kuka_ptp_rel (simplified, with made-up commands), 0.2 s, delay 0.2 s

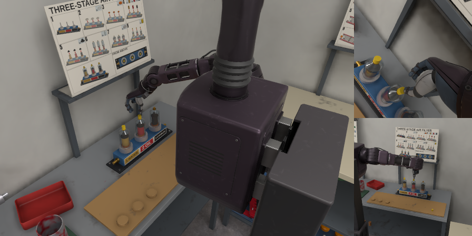R joints 62 60 -81 79 69 -36 16, 565 -333 196, -1 0 -100, 99 17 -1, 27, tips 12 19 105, 20 58 105, 6 58 105, -9 34 55, -18 32 50. Torso joints 851. Base. Camera -91 410 852, 42 -70 -58, -85 -53 2

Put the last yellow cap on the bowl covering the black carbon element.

PTP_REL {A1 -0.01, A2 0.22, A3 0.01, A4 0.30, A5 -0.08, A6 -0.02, A7 0.12}
GRIP(25.9)
